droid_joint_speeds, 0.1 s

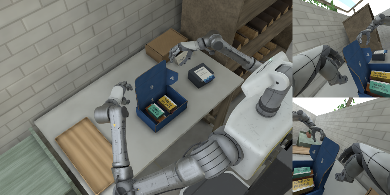R joints 22 40 -10 117 76 -56 -7, 623 -172 1054, 16 55 -82, 62 59 51, 45, tips 14 20 134, 25 81 136, 6 81 136, -11 82 131. L joints 24 43 -14 114 82 -54 -10, 629 167 1056, 13 -56 -82, -59 62 -51, 45, tips 14 -20 134, 25 -82 135, 6 -81 135, -11 -82 131. Torso joints 802. Base. Camera -86 624 2173, 46 -37 -81, -67 -74 -4

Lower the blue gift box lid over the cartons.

[0.30, -0.02, -0.22, -0.42, 0.02, -0.42, 0.90, 0.57, 0.000, 0.000, 0.000, 0.000, 0.000, 0.000, 0.000, 0.000, 0.000, 0.000, 0.000, 0.000, 0.29, -0.04, -0.27, -0.37, -0.07, -0.38, 0.92, 0.56, 0.000, 0.000, 0.000, 0.000, 0.000, 0.000, 0.000, 0.000, 0.000, 0.000, 0.000, 0.000, -0.001, 0.000, 0.000, 0.00]
